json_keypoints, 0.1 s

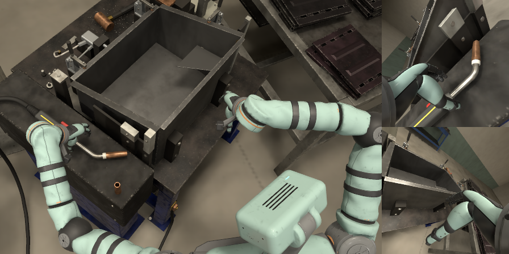R 518 22 1073, 0 0 -100, 100 0 0, 81, tips 13 -10 103, 18 89 104, 3 90 105. L 584 463 834, -1 0 -100, -72 69 0, 61, tips 13 -3 105, 18 -76 105, 3 -76 105. Camera 36 332 1982, 44 -19 -88, -16 -98 14
{"right": {"points": [517.8, 22.7, 1192.8, 467.2, 22.4, 1072.9, 567.8, 22.5, 1072.7], "thumb": [12.6, -10.3, 103.3], "index": [17.8, 89.0, 104.3], "middle": [3.4, 89.6, 105.3]}, "left": {"points": [584.8, 463.6, 954.2, 554.9, 491.4, 834.3, 613.2, 435.4, 834.0], "thumb": [12.9, -2.6, 104.6], "index": [17.7, -75.7, 105.5], "middle": [3.5, -76.3, 105.2]}}

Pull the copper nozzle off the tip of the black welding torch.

{"right": {"points": [517.9, 22.5, 1192.8, 467.3, 22.3, 1072.9, 567.9, 22.3, 1072.6]}, "left": {"points": [585.2, 464.1, 937.1, 561.5, 486.0, 817.2, 607.4, 442.0, 816.9], "thumb": [12.9, -10.2, 104.7], "index": [17.7, -68.0, 105.6], "middle": [3.5, -69.2, 105.3]}}
